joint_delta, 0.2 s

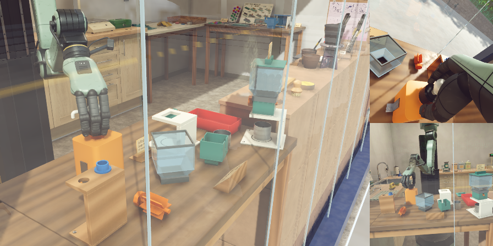R joints 38 6 119 -2 -88 3, 485 -298 155, 0 1 -100, 75 -66 -1, 51, tips 19 21 149, 28 91 150, 5 91 149, -16 91 146. Torso joints 821. Camera 1003 -984 490, -35 86 -37, 92 38 1

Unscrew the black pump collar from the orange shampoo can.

R442505494361472687500t500499500i500500500m500500500r500500500
